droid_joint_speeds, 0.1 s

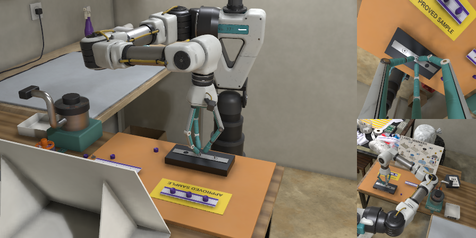R joints 90 31 -80 99 -93 98 -19, 491 -34 64, 0 0 -100, -5 -100 0, 14, tips 0 -13 200, 11 7 200, -12 8 199. Torso joints 302. Camera 1480 133 628, -88 -21 -42, -23 97 0

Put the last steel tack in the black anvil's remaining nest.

[0.08, 0.42, 0.08, 0.08, 0.11, 0.09, -0.35, 0.91, 0.000, 0.000, 0.000, 0.000, 0.000, 0.000, 0.000, 0.000, 0.000, -0.002]
